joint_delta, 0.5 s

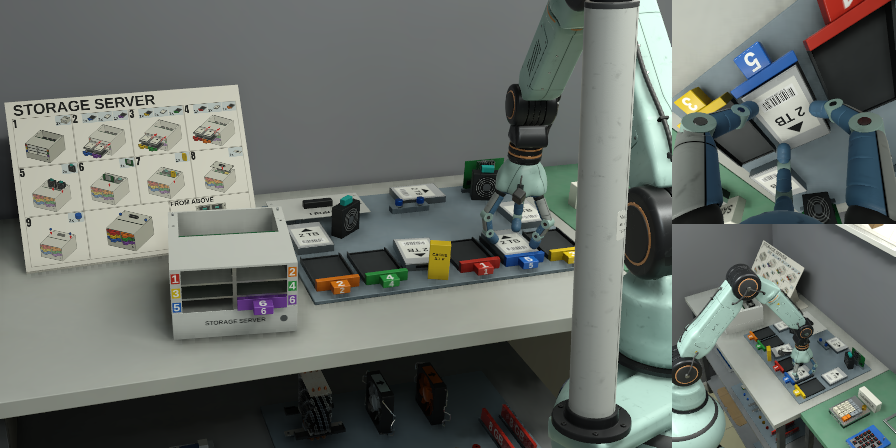R joints 24 31 108 6 34 -40, 420 -196 38, 1 0 -100, 98 19 1, 64, tips 0 -41 146, 36 20 145, -34 20 146. Torso joints 284. Base. Camera -618 955 763, 74 -53 -43, -57 -82 2

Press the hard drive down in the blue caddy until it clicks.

R500503502503496496505t500499501i500501502m496502502 T499 B500500500
